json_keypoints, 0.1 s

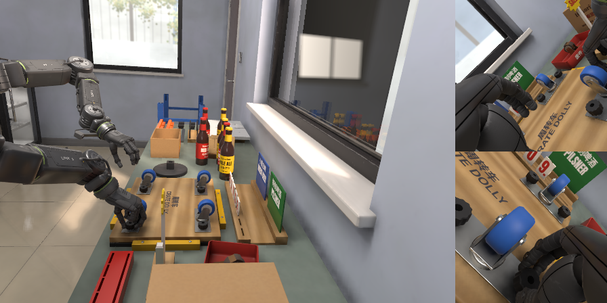R 536 -72 51, 0 0 -100, 100 10 0, 16, tips 9 24 104, 22 52 105, 5 54 105, -9 36 47, -19 35 43. L 493 131 153, 32 -19 -93, -80 47 -38, 50, tips 13 -8 104, 20 -71 105, 5 -71 105, -8 -34 56, -18 -33 50. Base. Camera 690 -822 519, 13 94 -31, 99 -12 6
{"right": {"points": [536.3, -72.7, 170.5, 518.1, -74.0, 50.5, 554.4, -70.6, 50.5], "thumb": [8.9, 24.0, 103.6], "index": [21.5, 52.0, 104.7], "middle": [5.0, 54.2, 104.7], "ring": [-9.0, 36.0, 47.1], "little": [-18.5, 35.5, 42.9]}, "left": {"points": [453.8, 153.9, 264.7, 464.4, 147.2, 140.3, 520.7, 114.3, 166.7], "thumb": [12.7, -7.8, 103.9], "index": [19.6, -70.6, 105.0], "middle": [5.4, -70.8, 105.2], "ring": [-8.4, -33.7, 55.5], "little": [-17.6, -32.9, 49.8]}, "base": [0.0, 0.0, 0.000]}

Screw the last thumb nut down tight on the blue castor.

{"right": {"points": [537.5, -75.8, 170.9, 526.6, -76.1, 50.9, 548.2, -75.2, 50.9], "thumb": [21.5, 71.1, 67.7], "index": [15.9, 25.9, 90.8], "middle": [3.7, 27.9, 89.5], "ring": [-8.7, 35.8, 47.1], "little": [-18.2, 35.5, 43.0]}, "left": {"points": [453.6, 153.5, 264.8, 464.4, 146.8, 140.4, 520.6, 113.9, 166.9], "thumb": [12.5, -7.1, 104.2], "index": [19.4, -71.1, 105.0], "middle": [6.0, -70.9, 105.4], "ring": [-8.5, -33.8, 54.7], "little": [-17.4, -32.9, 50.0]}, "base": [0.0, -0.1, 0.000]}
